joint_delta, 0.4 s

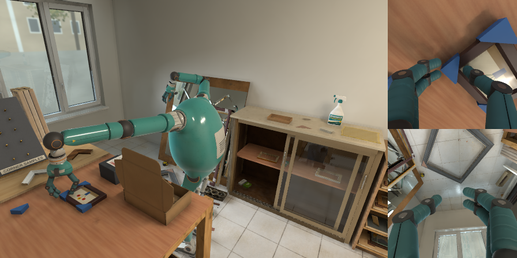R joints 91 96 -51 129 99 -93 -18, 383 -308 127, 36 -7 -93, 24 97 2, 35, tips 0 -27 146, 12 26 147, -12 26 147. L joints 61 98 -80 13 122 -94 -31, 194 838 29, 2 2 -100, -78 -62 -3, 36, tips 0 26 145, 12 -27 147, -12 -27 147. Torso joints 481. Base. Camera -608 1313 637, 38 -84 -38, -91 -42 2

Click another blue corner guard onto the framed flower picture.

R494498495499496504499499t500500500i500500500m500500500 L496545529579476504538503t500504500i500497500m500497500 T502 B500500500
